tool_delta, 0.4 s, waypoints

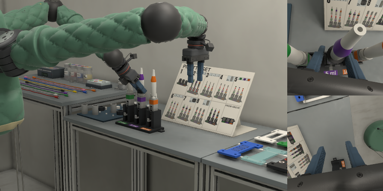R 202 317 1836, 0 100 0, -71 0 -70, 46. L -13 417 2131, 57 75 34, 50 1 -87, 45. Camera 591, 0 20 98, 100 0 0

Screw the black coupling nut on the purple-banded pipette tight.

R501500501500500500500 L499504502556537455500
